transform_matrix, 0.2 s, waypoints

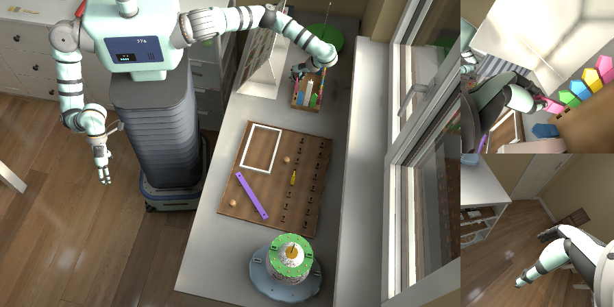R 456 -100 238, 0 0 -100, 100 0 0, 81, tips 13 -10 103, 18 89 104, 3 90 105. L -18 631 127, 0 0 -100, 26 97 0, 2, tips 14 -32 104, 18 -47 105, 4 -46 106. Base. Camera 1124 334 1405, -52 -1 -85, 3 100 -3
right matrix: 0.000 1.000 -0.002 0.456 1.000 0.000 -0.002 -0.100 -0.002 -0.002 -1.000 0.238; gripper: 0.081; thumb: 0.013 -0.010 0.103; index: 0.018 0.089 0.104; middle: 0.003 0.090 0.105
left matrix: -0.966 0.258 -0.003 -0.018 0.258 0.966 -0.002 0.631 0.002 -0.002 -1.000 0.127; gripper: 0.002; thumb: 0.014 -0.032 0.104; index: 0.018 -0.047 0.105; middle: 0.004 -0.046 0.106
base: 0.000 0.000 0.000

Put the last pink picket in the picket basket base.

right matrix: 0.000 1.000 -0.001 0.456 1.000 0.000 -0.002 -0.100 -0.002 -0.001 -1.000 0.238
left matrix: -0.966 0.258 -0.003 -0.017 0.258 0.966 -0.001 0.631 0.002 -0.002 -1.000 0.126; gripper: 0.000; thumb: 0.015 -0.043 0.100; index: 0.017 -0.041 0.103; middle: 0.003 -0.041 0.104
